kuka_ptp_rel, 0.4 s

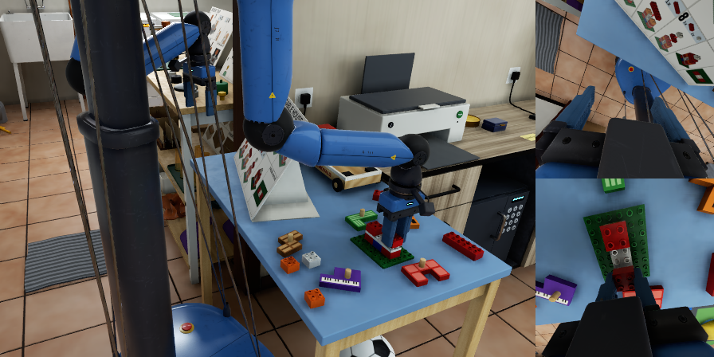R joints 32 -5 90 0 -84 -106, 351 -380 55, 1 1 -100, 96 -26 0, 30. L joints 2 -33 145 0 -112 -2, 223 221 248, 0 0 -100, 0 -100 0, 94. Torso joints 787. Base. Camera -453 -792 631, 61 65 -45, 74 -67 3

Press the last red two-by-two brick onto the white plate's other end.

R: PTP_REL {A1 0.03, A2 0.63, A3 -2.49, A4 0.02, A5 1.76, A6 -0.04}
R: GRIP(0.0)
L: PTP_REL {A1 -0.51, A2 0.26, A3 -0.11, A4 -0.07, A5 -0.21, A6 0.48}
